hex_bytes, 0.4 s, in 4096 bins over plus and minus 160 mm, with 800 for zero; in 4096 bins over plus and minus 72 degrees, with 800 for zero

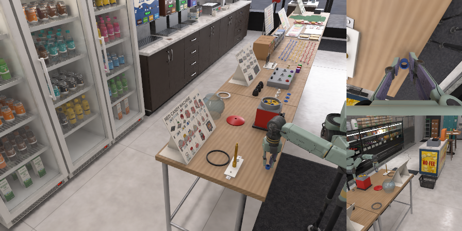R 475 948 1021, 0 100 0, 99 0 -10, 22. Base. Camera 998, -2 53 85, 100 3 0

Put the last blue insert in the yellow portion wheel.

B9B8F95EA801806596E80800800800
